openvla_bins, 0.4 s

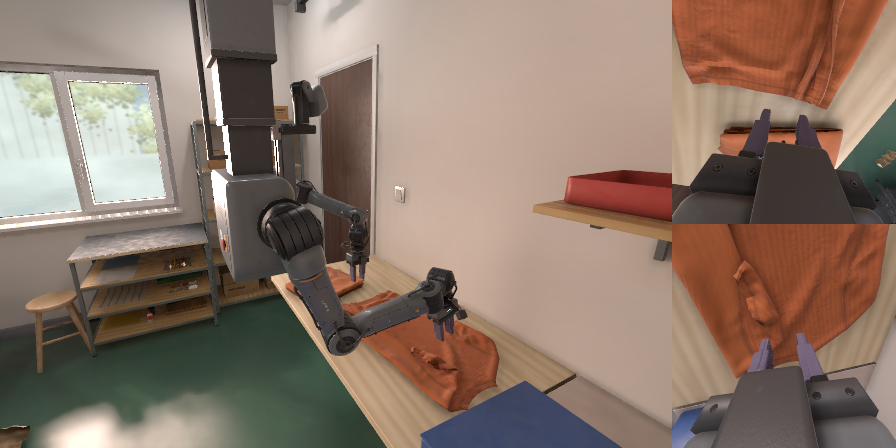R 361 362 1085, 18 91 37, 82 -35 45, 36. L 100 245 1497, 1 96 26, -84 15 -52, 38. Base. Camera 1587, -2 -96 -27

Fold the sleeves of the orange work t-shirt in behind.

87 144 125 146 137 99 97 128 128 128 128 128 128 103 128 128 128
